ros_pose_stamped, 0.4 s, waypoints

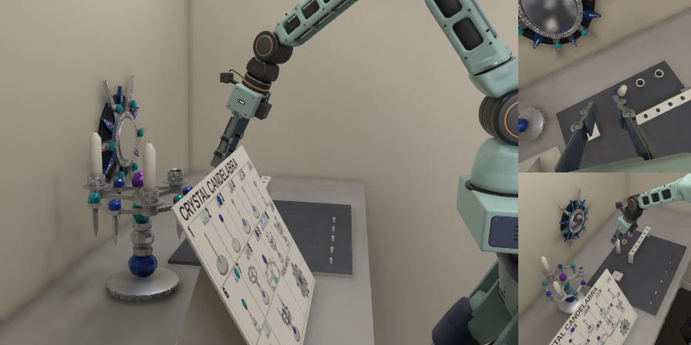R 632 -117 987, 41 -8 -91, -19 -98 0, 37. Base. Camera 338 1184 1268, 15 -96 -23, -99 -16 2
pose: {position: {x: 0.6315, y: -0.1171, z: 0.9871}, orientation: {x: 0.973, y: -0.091, z: 0.212, w: 0.020}}
gripper: {position: 0.0369}
base: {forward: 0.0000, left: 0.0000, turn_left: 0.000}

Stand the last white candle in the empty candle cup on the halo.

pose: {position: {x: 0.6374, y: -0.1779, z: 0.9285}, orientation: {x: 0.967, y: -0.133, z: 0.217, w: 0.030}}
base: {forward: 0.0000, left: 0.0001, turn_left: 0.000}
